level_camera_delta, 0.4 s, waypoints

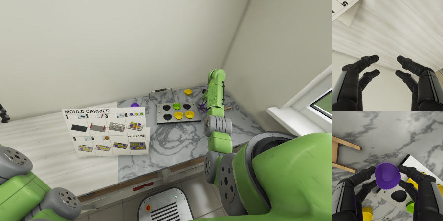R 288 599 556, 1 100 0, -74 0 -67, 47, tips 18 -32 146, 18 31 147, -18 32 147, -18 -31 147. L -691 360 256, -28 94 20, -71 -6 -71, 38, tips 18 27 146, 18 -27 147, -18 -26 146, -18 26 146. Base. Head -17 49. Camera 685, 0 76 66, 100 0 0

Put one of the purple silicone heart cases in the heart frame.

R402505556500412501500t500500501i500499500m500500499r500500499 L500500500500500500499t500500500i500500499m500500500r500500500 B500500500
